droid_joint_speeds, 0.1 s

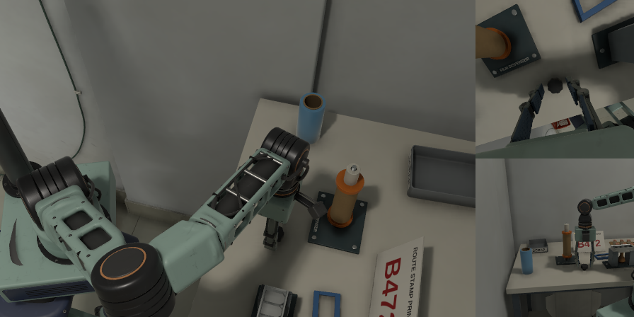R joints -115 -61 -91 119 -65 75 -101, 439 -32 41, 0 0 -100, -48 -87 0, 56. Torso joints 295. Base. Camera 294 -575 1116, 7 56 -83, 99 -12 -1

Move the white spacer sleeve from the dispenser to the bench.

[0.08, 0.37, 0.37, -0.01, 0.03, 0.03, 0.10, 0.60, 0.000, 0.000, 0.000, 0.00]
